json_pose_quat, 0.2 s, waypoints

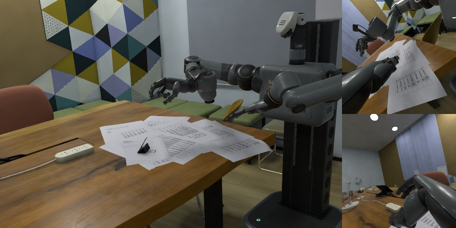R 576 -306 959, 88 1 -47, 24 -87 42, 50, tips 17 14 124, 27 80 125, 6 80 125, -13 40 67. L 426 30 845, 1 -11 -99, 0 99 -11, 28, tips 57 -103 74, 33 -143 96, 6 -153 102, -22 -144 97. Camera 1401 624 1258, -66 -70 -29, -71 70 -7
{"right": {"position": [0.576, -0.306, 0.959], "rotation": [0.123, 0.830, 0.220, 0.498], "gripper": 0.050, "thumb": [0.017, 0.014, 0.124], "index": [0.027, 0.080, 0.125], "middle": [0.006, 0.080, 0.125], "ring": [-0.013, 0.040, 0.067]}, "left": {"position": [0.426, 0.030, 0.845], "rotation": [0.003, 0.001, 0.999, -0.054], "gripper": 0.028, "thumb": [0.057, -0.103, 0.074], "index": [0.033, -0.143, 0.096], "middle": [0.006, -0.153, 0.102], "ring": [-0.022, -0.144, 0.097]}}

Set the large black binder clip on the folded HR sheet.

{"right": {"rotation": [0.126, 0.832, 0.220, 0.493], "thumb": [0.017, 0.014, 0.123], "index": [0.027, 0.079, 0.124], "middle": [0.006, 0.079, 0.125]}, "left": {"position": [0.443, 0.071, 0.867], "rotation": [0.001, -0.007, 0.999, -0.054], "thumb": [0.058, -0.103, 0.074], "middle": [0.006, -0.153, 0.101], "ring": [-0.021, -0.144, 0.097]}}
